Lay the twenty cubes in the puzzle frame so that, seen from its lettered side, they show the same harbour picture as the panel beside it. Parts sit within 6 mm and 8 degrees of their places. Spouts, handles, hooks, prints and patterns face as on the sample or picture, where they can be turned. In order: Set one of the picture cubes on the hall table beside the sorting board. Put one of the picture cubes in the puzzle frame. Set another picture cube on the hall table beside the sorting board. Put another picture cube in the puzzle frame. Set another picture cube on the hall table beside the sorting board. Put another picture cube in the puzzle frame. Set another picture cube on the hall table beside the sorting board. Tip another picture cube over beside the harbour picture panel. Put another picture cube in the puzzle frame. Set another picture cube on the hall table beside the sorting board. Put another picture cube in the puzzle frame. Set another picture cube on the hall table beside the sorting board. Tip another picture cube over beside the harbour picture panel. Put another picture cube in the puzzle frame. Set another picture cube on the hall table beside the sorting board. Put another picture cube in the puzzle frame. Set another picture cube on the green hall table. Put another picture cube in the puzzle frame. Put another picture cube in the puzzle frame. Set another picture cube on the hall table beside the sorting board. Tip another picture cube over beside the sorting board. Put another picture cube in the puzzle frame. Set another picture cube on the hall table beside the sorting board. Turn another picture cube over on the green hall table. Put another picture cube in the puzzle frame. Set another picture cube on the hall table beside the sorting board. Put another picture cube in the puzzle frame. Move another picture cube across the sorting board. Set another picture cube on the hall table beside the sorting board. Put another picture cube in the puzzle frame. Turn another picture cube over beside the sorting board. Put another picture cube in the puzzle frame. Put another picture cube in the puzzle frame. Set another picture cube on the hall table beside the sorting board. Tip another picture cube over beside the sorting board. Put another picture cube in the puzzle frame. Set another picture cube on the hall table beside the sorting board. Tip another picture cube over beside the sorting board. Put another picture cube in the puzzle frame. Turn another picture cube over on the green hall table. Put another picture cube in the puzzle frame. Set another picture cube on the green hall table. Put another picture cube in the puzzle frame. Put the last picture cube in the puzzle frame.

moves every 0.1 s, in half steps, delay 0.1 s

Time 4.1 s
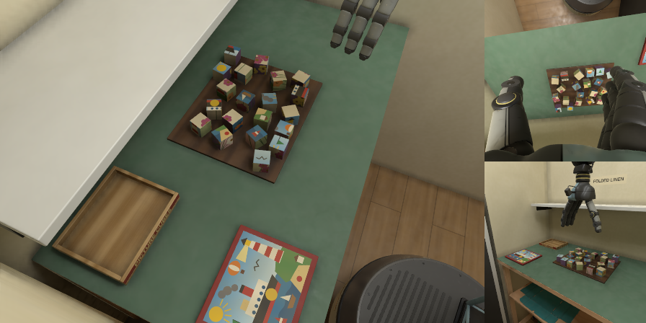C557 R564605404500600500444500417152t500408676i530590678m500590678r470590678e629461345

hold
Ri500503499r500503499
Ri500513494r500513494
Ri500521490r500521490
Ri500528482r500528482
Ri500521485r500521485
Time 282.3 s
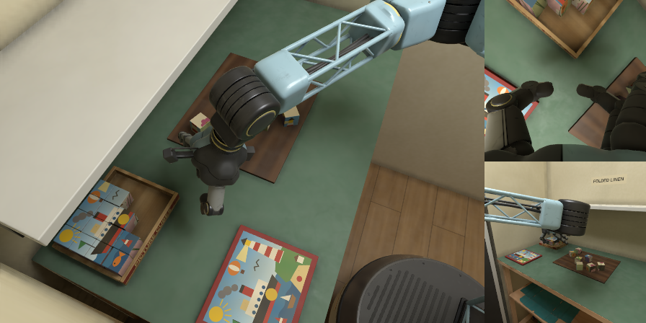C557 R482662339472596498473494596039t500468657i530625657m500530660r470624657e598592400

R588496590506434481500r500500499e578464535
R583496593508432485500e575466530
R580496597509432488500r500501499e574470525
R575496600509434490500r500505496e569474520
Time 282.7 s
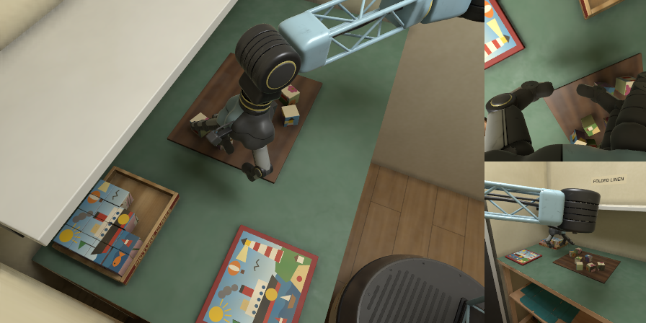C557 R499661356484599493433495574039t500468657i530625657m500530660r470621660e614585407

R573496599508434492500r500505496e570472518
R573496599510432494500r500503497e570472516
R576496598512432494500e569470514
R574496597512432494500e573476511
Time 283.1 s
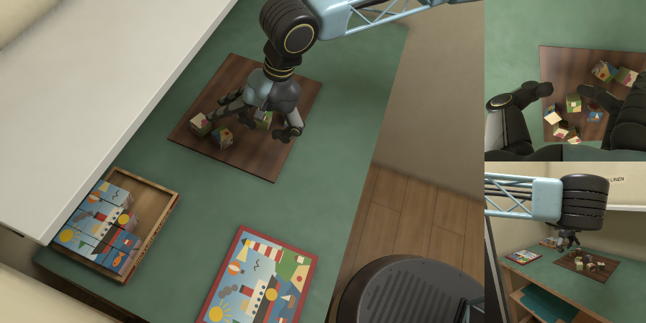C557 R514660376492599493406495535039t500468657i530625657m500530660r470624658e629580411

R574498597511434496500r500503497e570478508
R570510594511436498500e568484506
R564526585509442498500e567496503
R541536553506462499500e537508500
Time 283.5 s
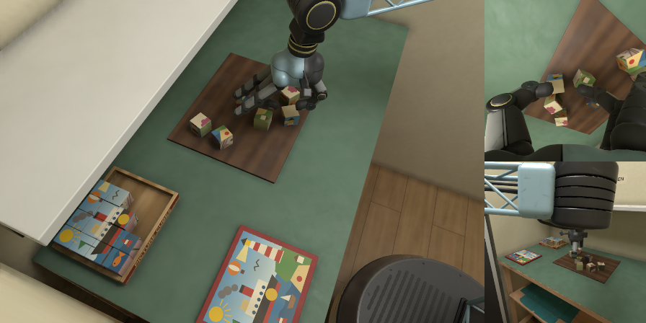C557 R529661396495600498401495490039t500468657i530625657m500530660r470623659e644576413

R515544522r500503497e515520499
R502534500e498514500
Re498506500
hold
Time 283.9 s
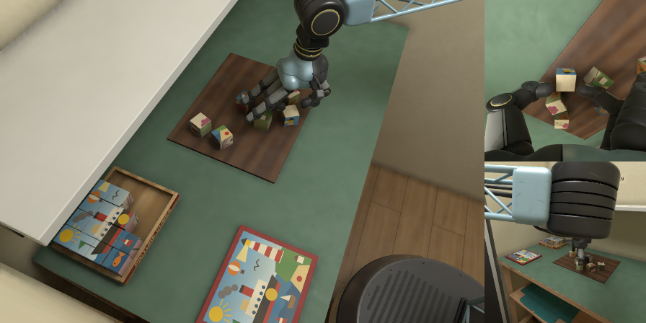C557 R532668401496600499403496478039t500468657i530625657m500530660r470622659e649579413

R499500498500500500500
R498500500
hold
hold
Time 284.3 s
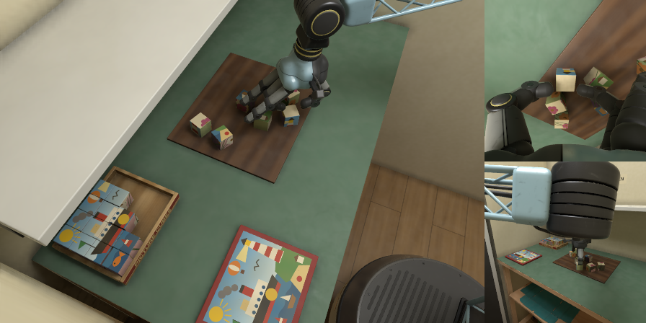C557 R532668400496600499403496478039t500468657i530625657m500530660r470622659e649579413

R497504497
R493510494500498500500
R495512495
R498512500
R500516500
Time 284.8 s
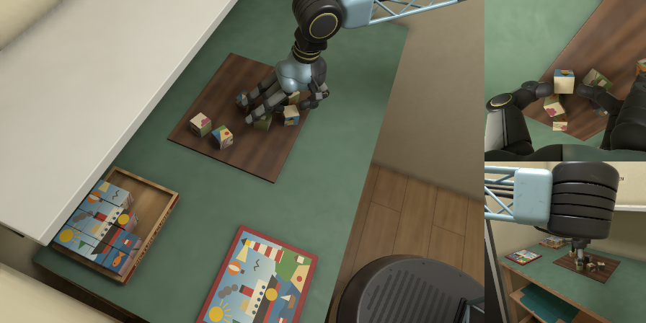C557 R532670400496600499403496477039t500468657i530625657m500530660r470622659e648580413

R500520500t500502501m500498500r500502498
R500516500t500505501m500495500
R500508500t500505500
Rt500505500m500496500r500503497
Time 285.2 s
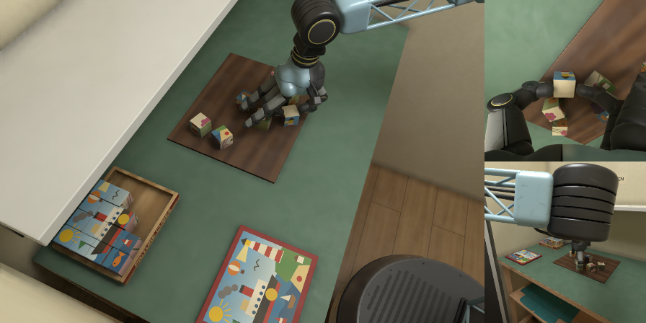C557 R532673400496600499403496477036t500469658i530625657m500529660r470621660e648581413

Rt500500499m500498499r500503497
R500500500t500500499i500496503m500497498r500500499
Ri500495505r500498501
R500498500t500502499i500494505m500497499r500498501
R500496500
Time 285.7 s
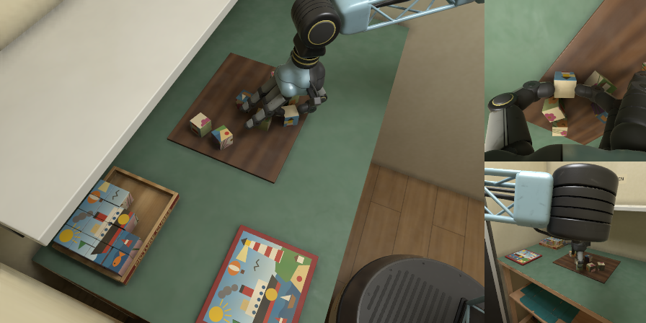C557 R532673400496600499403496477033t500470658i530620661m500526659r470617663e648581413

R500494500i500498501r500502498
R500492500i500497502
R500480500i500496503r500504497e502494500
R500462500i500494504m500497499e504488501
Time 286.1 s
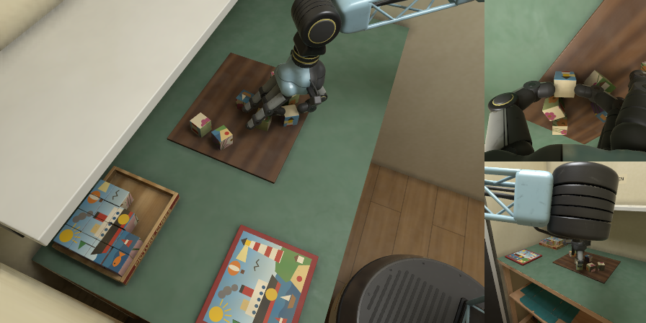C557 R532672400496600499403496477032t500471658i530616664m500526660r470612668e648580413

R501432496500494500500e508470502
R502414492498484500500
R502432482493460496500e498466501
R504468472489436493500e484486500
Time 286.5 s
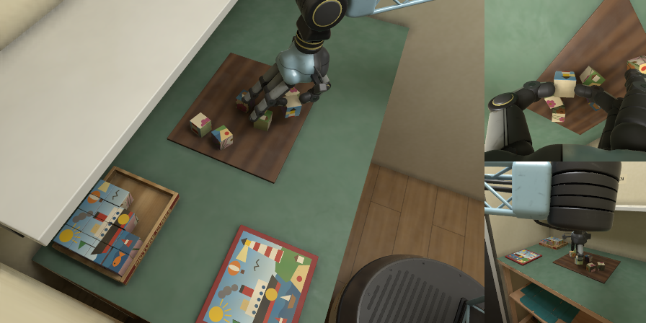C557 R532660399496600498404495473032t500471658i530611668m500526660r470614666e649574413

R504496466488420491500e471502500
R502500464488418491500e464502498
R503502462489418487500e455502498
R503502462491418486500e449498496
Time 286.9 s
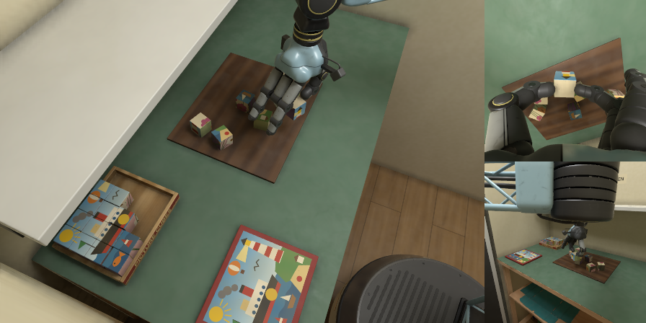C557 R533656393504599490428496430032t500471658i530610668m500526660r470614666e645573413

R503506462493418486500e441494497
R501500461495418485500e441484497
R503504460498418483500e436482493
R501500459500418484500e434480491
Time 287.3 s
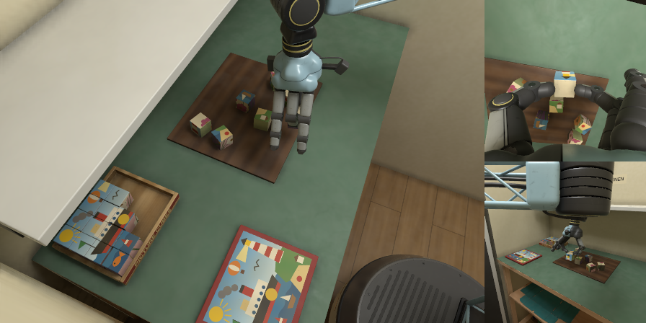C557 R534657385518598491477496403032t500471658i530610668m500526660r470614666e634572412

R503502460502420484500e439480490
R505502460504420484500e442476486
R504502458506420485500e445472487
R506504456509418486500e448474486
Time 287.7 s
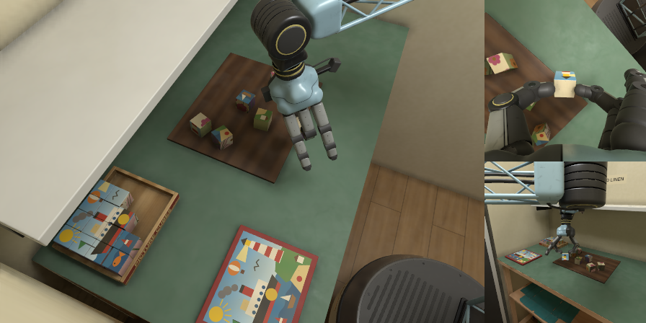C557 R535657378530595506533496406032t500471658i530610668m500526660r470614666e622567410

R504498458511418488500e450466484
R510506457511418488500e460468487
R508500459512420491500e464460486
R510502457514420493500e470462487
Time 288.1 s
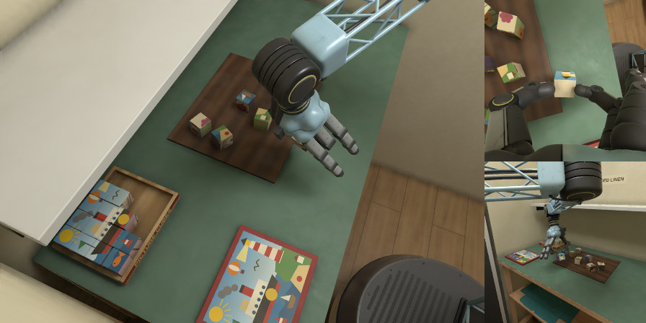C557 R536658370528591530579496439032t500471658i530610668m500526660r470614666e612561407

R509502459515420495500e478464489
R509506459513422497500e484468490
R510536467511436498500e483492492
R507564477509454498500e481520495
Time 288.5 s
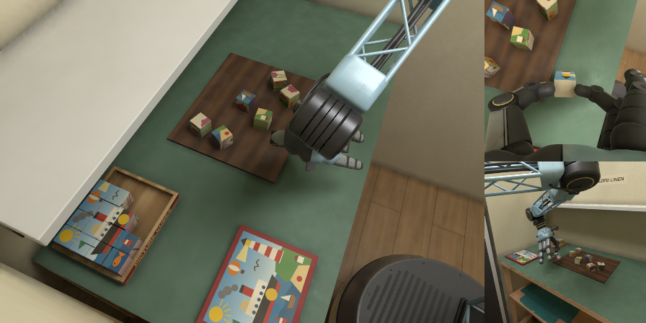C557 R538658362508587549599496490032t500471658i530610668m500526660r470614666e607554405

R503572488504476499500e482538498
R501558496e488536499
R500536500e494522501
R500520498e494514499
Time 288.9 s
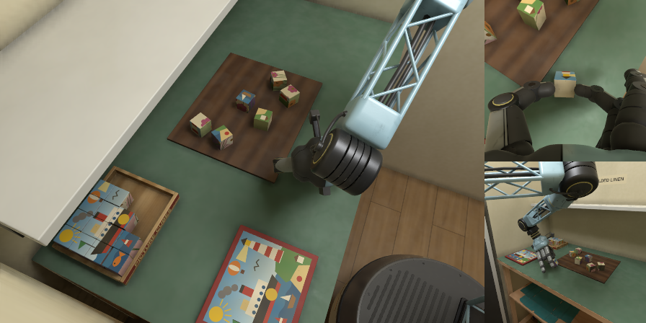C557 R538671359498585553599495512032t500471658i530610668m500526660r470614666e603559404

R502508482e487510495
R504508466e481520494
R503512462
R504518464
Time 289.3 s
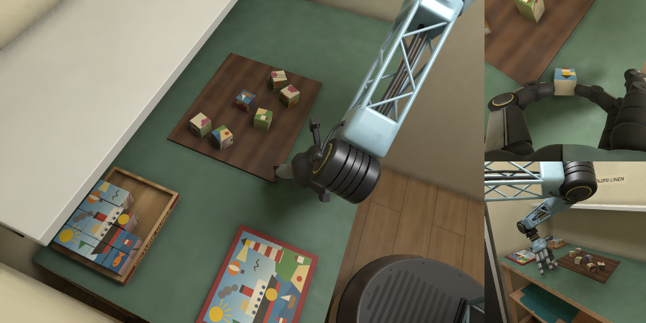C557 R539673356498585553599495511032t500471658i530610668m500526660r470614666e601562403

R502518472
R503518478
R501512488
hold
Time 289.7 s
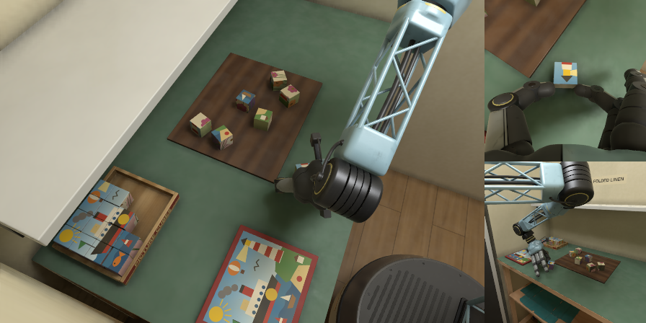C557 R539677350498585553599495511032t500470658i530610668m500526660r470614666e596566401

hold
hold
Rt500501500m500499500r500501499
Rt500499500m500499500r500501500
Rm500501500
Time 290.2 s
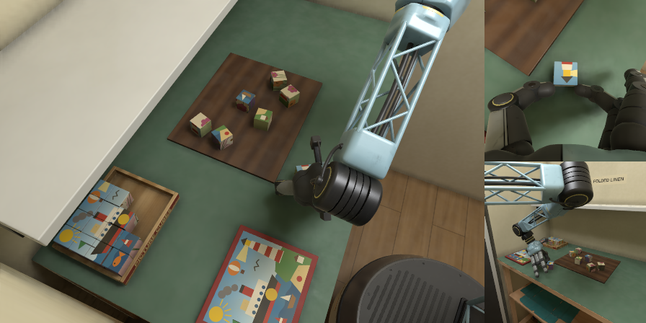C557 R539678350498585553599495511032t500470658i530610668m500526660r470614666e595566401

R500498500r500501499
R500484500t500498500m500502500e507496504
R500466500498504501500t500497500i500507495m500505500r500505496e513484505
R500456502485520501500i500510493m500504500r500508494e537484517
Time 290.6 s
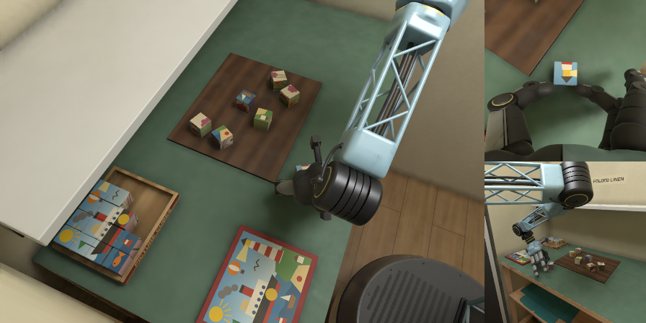C557 R539677350498585553599495511034t500470658i530610668m500527660r470614666e596566401

R499458506473538500500i500511492r500509493e560502526
R498474510460556503500i500508494
R498490510455566508500i500505496r500504497e597552535
R500498510454572514500i500503497e611562534
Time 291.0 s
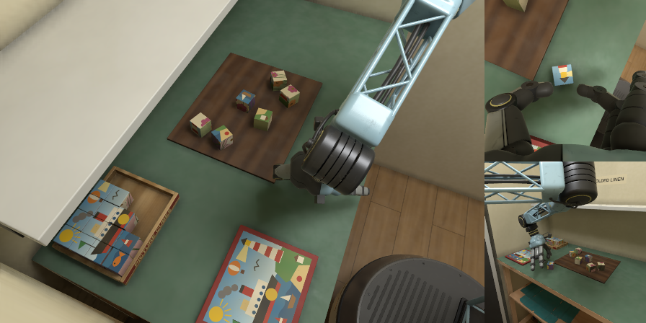C557 R539669350508592539599496489040t500467657i530621660m500530660r470623659e606566405

R500500510459574517500e611568528
R502500511469578517500e598564519
R501500506477582517500i500504496e586560512
R501500504486584515500i500505496e567548505
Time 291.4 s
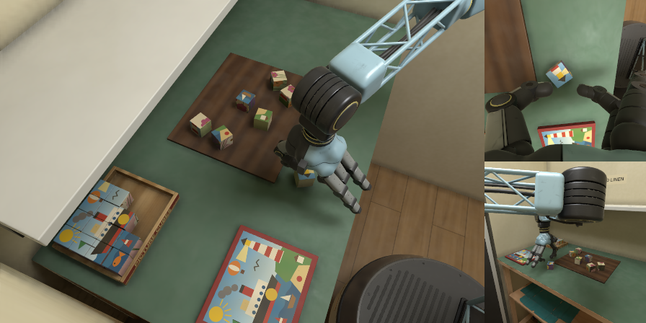C557 R539669351509599507581497442040t500467658i530621660m500531660r470624657e626579411

R501500504491584510500e549542501
R499502504496584507500e535534500
R499502504499584504500i500501499e523534497
R501500504500584502500
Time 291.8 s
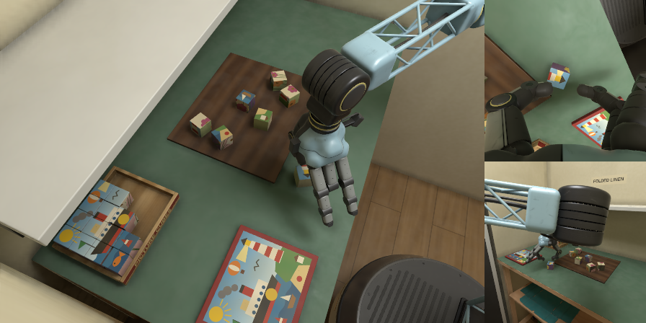C557 R539669351502600497535496406040t500467658i530625657m500531660r470624657e637587411

R500498502500584500500e509526496
R500500502499584496500
R497500503498582491500e493526494
R497500505493582484500
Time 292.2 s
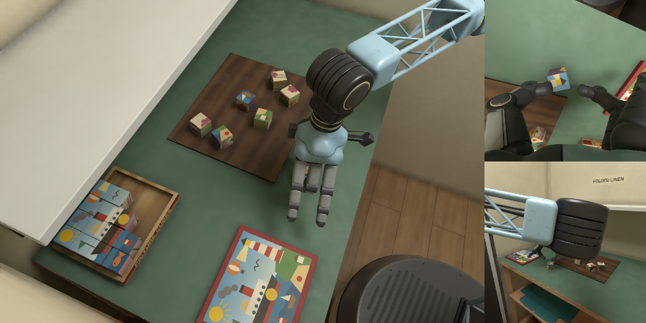C557 R539669352501600496477497403040t500467658i530625656m500531660r470624657e639592411

R497502503486580480500e490534491
R498502508477574474500
R500502508468568470500e500544490
R498502510458562468500e509550488
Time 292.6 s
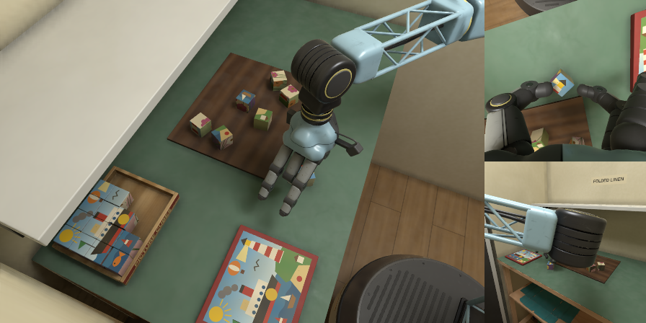C557 R538669353510598485429496430040t500467658i530625656m500531660r470624657e638598409

R498504508450558470500e520528494
R500504510446556477500e533518497
R502502511449552482500e545508500
R503504507457542490500e546520496
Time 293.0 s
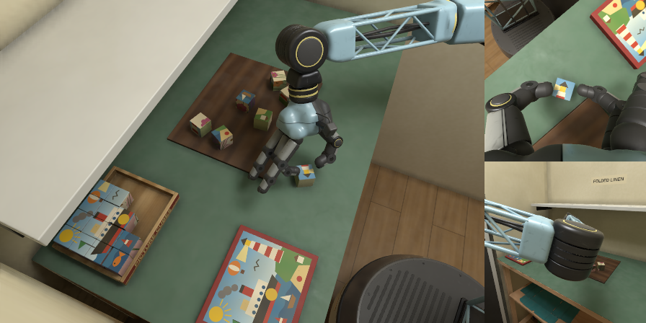C557 R538669354516585450406497466040t500467658i530625656m500531660r470624657e641604408

R501502506470528495500e537508498
R501502502484516498500
hold
hold
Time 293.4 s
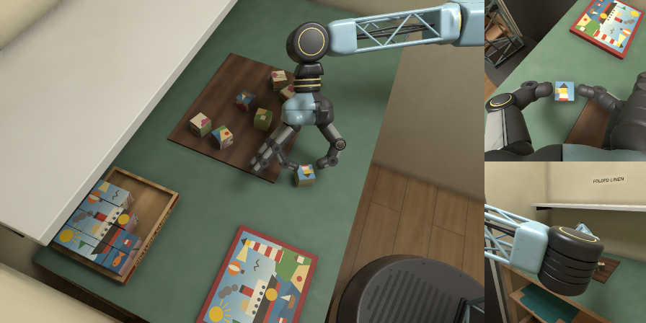C557 R538669354507571430401498489040t500467658i530625656m500531660r470624657e649606408

hold
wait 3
R498510501500496500500
R496520501500492500500
R496526501
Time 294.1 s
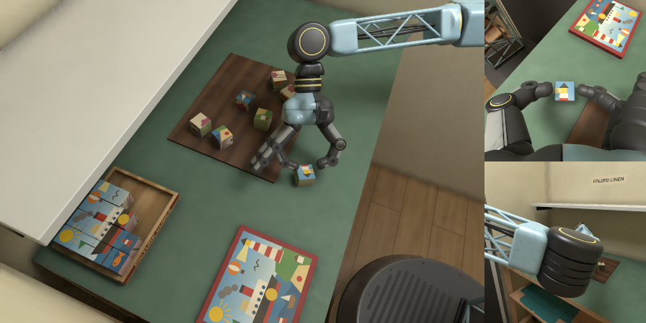C557 R538670355507571430401498488040t500467658i530625656m500531660r470624657e649607408

R498522500t500502500m500498500
R502514500t500506500m500495500e498496501
R500508498e495484505
Rm500495500e492472508
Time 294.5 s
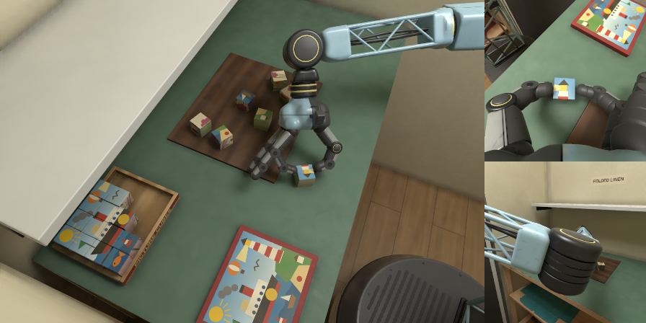C557 R538674355509571430401498486037t500468658i530625656m500529660r470624657e646607407

Rt500499500i500499501m500499500e492470508
Rt500499500i500495504m500497499r500495504
R500500500i500494505r500493506
R500498500t500502500i500493506m500497499r500493506
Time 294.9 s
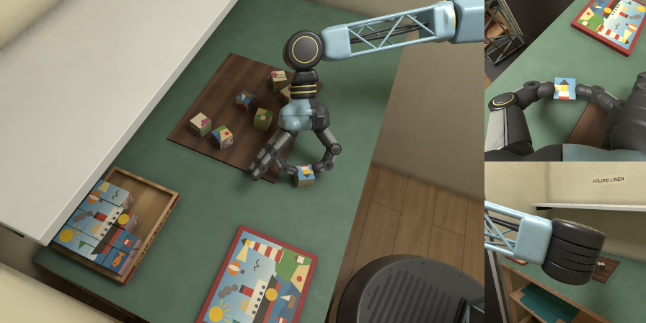C557 R538674355509571430401498486034t500470658i530624657m500527660r470624658e645602409

R502496500t500502499i500492506r500492506
R502494500i500493505m500497499
R500492500t500502499r500495503
R498480500i500496503r500496502
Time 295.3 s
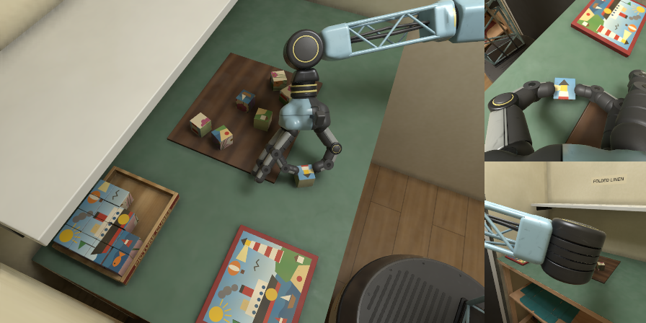C557 R538674355509571430401498486032t500470658i530615665m500526660r470614665e646602409

R498464500
R488438499500506500500r500499501e503472507
R471420500500516500500m500497499e504468507
R434426499500538500500e503478505
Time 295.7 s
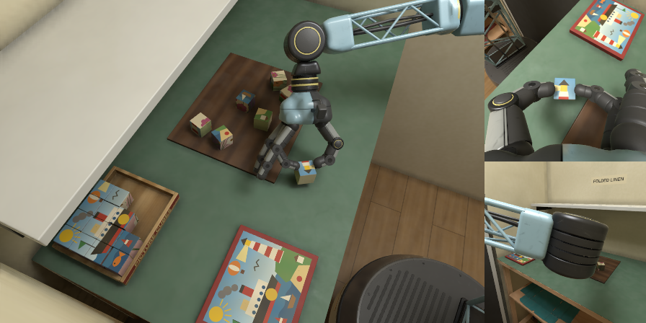C557 R537667355508571430401498487032t500471658i530611668m500526660r470611667e646598410

R400448497498558500500e497484503
R380466497498568501500e496504499
R376472496500572502500e492506498
R376476496500572502500e484494500
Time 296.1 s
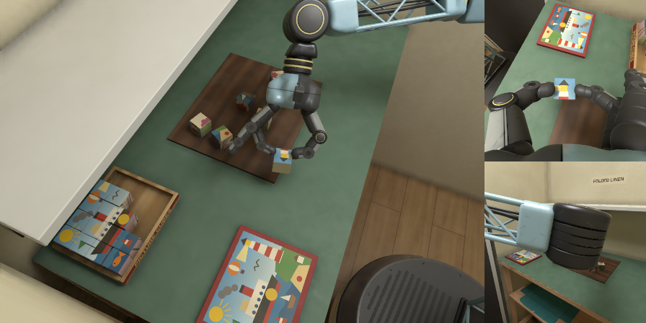C557 R519655354485571431402499520032t500471658i530611668m500526660r470611667e645594411

R378480494499570504500e474470504
R390488495499564504500e468460505
R405492494499558504500e462452504
R413496496501552502500e452438503
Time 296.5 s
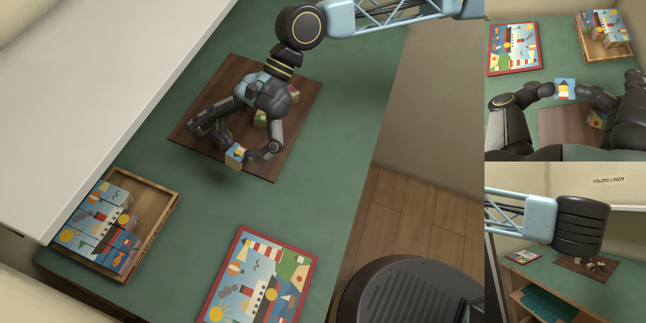C557 R495652353456571445422499562032t500471658i530611668m500526660r470611667e639590411

R421500494501546502500e447436500
R430502494501540502500
R437502496500538502500e448452494
R437504496500536502500e451496491
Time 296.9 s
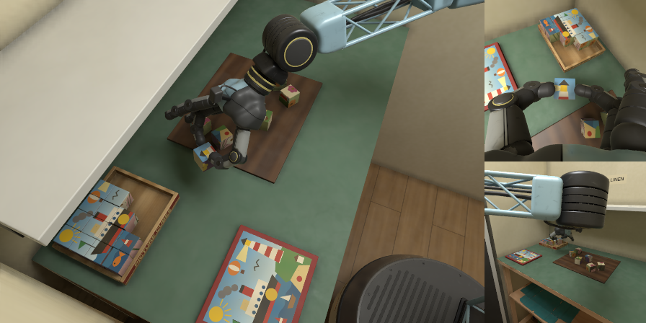C557 R478651353441571463445498584032t500471658i530611668m500526660r470611668e628578411

R433508495501538502500e450554484
R427508495501540502500e447578480
R425512497502542500500e436580473
R419514496502546500500e422570465
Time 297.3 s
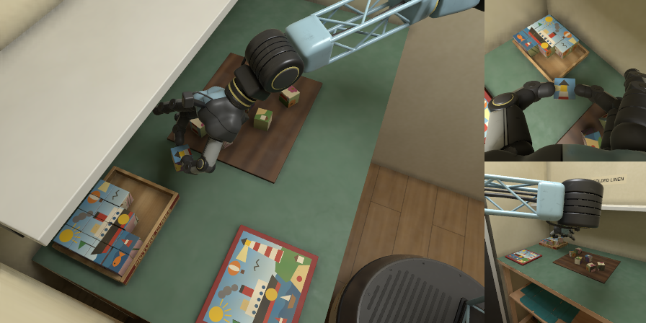C557 R465652352433571479468498595032t500471658i530611668m500526660r470611668e618583408

R405516494502554500500e400568452
R393522494501560502500e381566437
R389524491501562502500
R393524492501560502500e372556415
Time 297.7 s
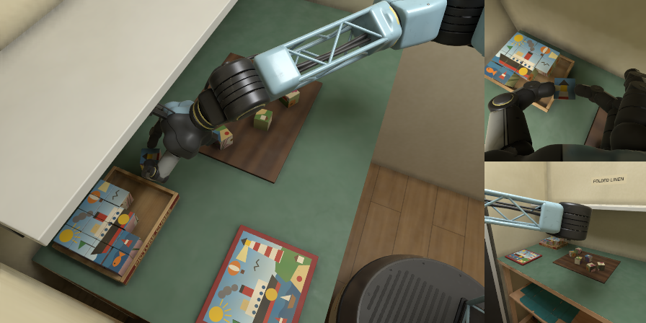C557 R446655352430571502502499600032t500471658i530611668m500526660r470611668e600596400

R411518494501550502500e390550417
R433518495502538500500e414536429
R462512497504524501500
hold
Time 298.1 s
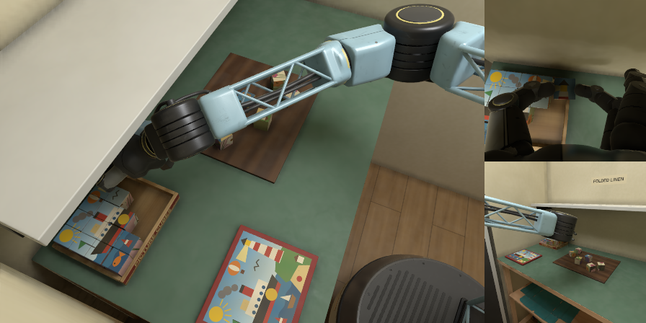C557 R429659351435571525535499594032t500471658i530611668m500526660r470611668e578605384

R498504500502504500500
R501500502
hold
hold
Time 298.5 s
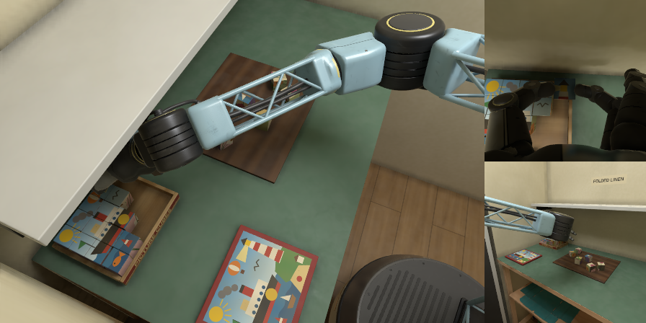C557 R427660351436571530540498592032t500471658i530611668m500526660r470611668e575605382

hold
R500506498500502500500
R499512496
R499520496500502500500
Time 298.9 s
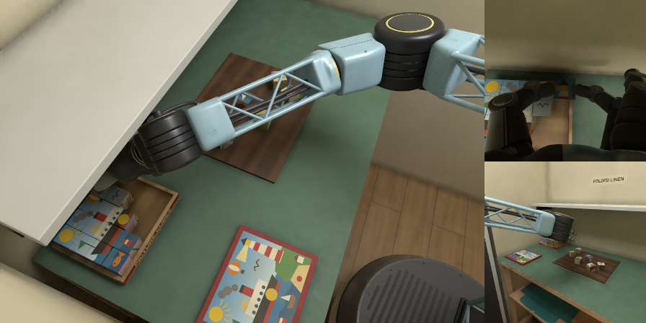C557 R426660351436571530541498591032t500471658i530611668m500526660r470611668e575606381

R500524498
R499526496
R495526495
R495524495
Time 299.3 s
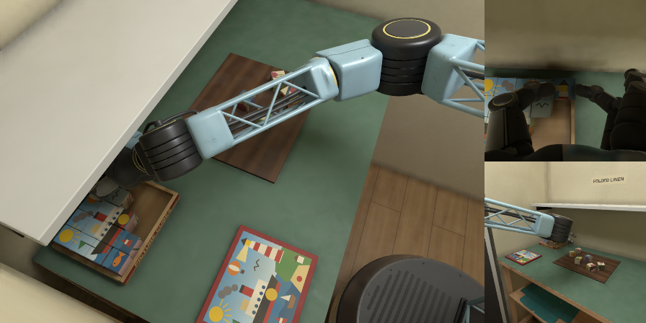C557 R426665350436571530541498591032t500471658i530611668m500526660r470611668e574608380

R498524500
R500522502
R498520501
R496514501
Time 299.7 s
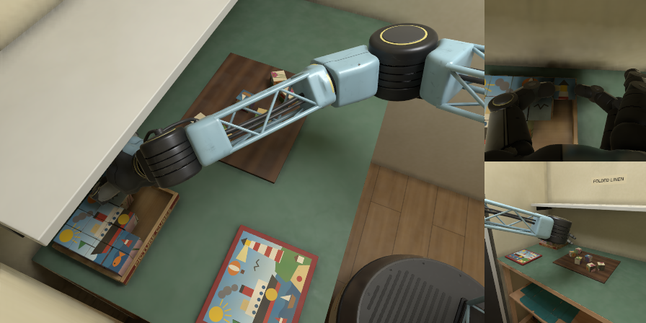C557 R426670350436571531541498591032t500471658i530611668m500526660r470611668e574610379

R495508503
R497504503
hold
hold
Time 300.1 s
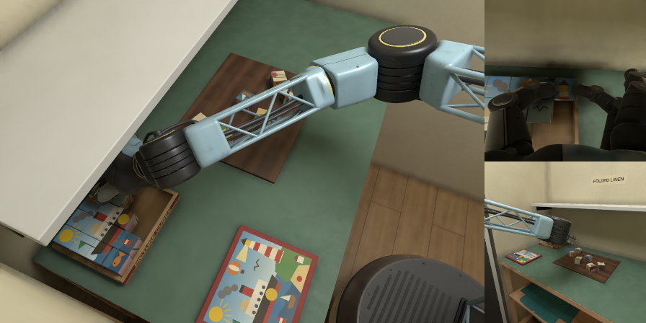C557 R425671350436571530541498591032t500471657i530611668m500526660r470611668e573610378

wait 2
Rt500501500m500498499
Rt500500501m500499500
Rt500499500m500501500
R500500502
R500486502t500498500m500502500
R503470503500498500500t500497500m500502500e506490510
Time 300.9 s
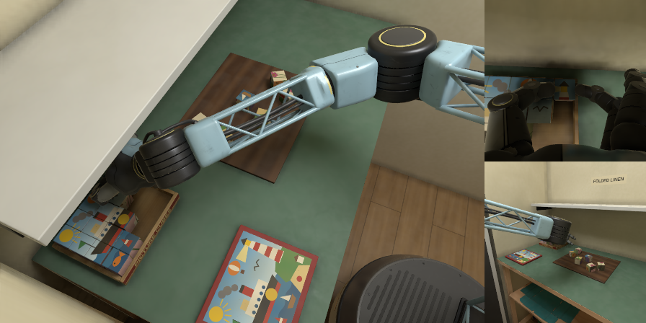C557 R425671350436571530541498591033t500471657i530611668m500527660r470611668e573610378

R522458520500478500500i500504497m500503500r500504497e543480543
R544458539500458500500t500498501i500509493r500509494e582472572
R557468554500448500500i500511492r500511492e600462583
R557486548500448500500i500509493r500509493e596462572
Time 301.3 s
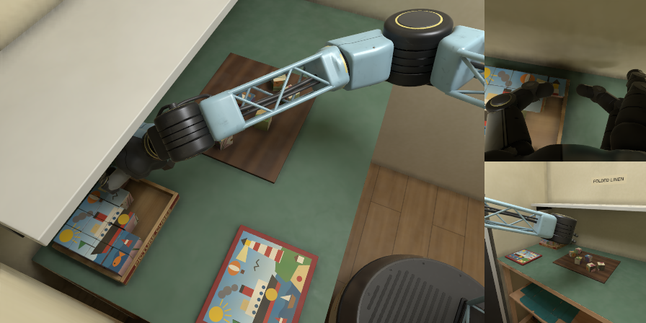C557 R430664355432571519524498597038t500468657i530616664m500530660r470617664e581607386

R551498545500448500500i500506495r500505496e585462559
R550500542498450500500i500503497r500504497
R546498541498456500500
R539500534498462500500
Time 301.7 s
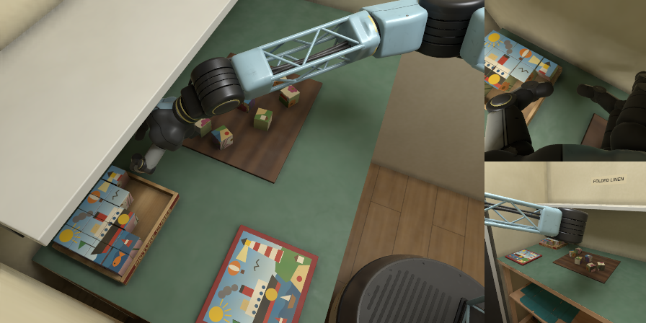C557 R440663363429571495490497600039t500467658i530623658m500530660r470624658e597599398

R536500531500464500500i500501499e538478521
R535500533500466500500e536498514
R537498537498466500500e533514510
R537498535499464498500e530526505
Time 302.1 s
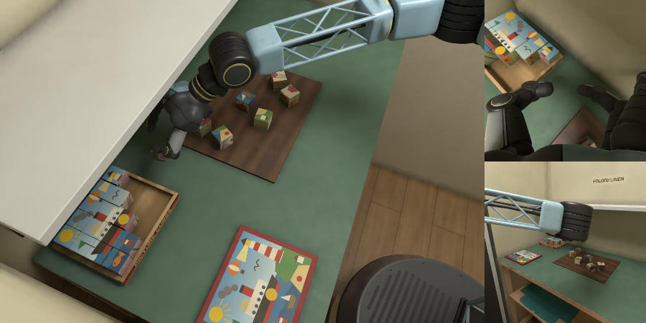C557 R447663369433571479467497594039t500468658i530624657m500530660r470624658e606594403

R538500538500464498500e527548498
R541500536500462500500e520552494
R543502537498462500500e515532495
R553500547500460500500e510506502
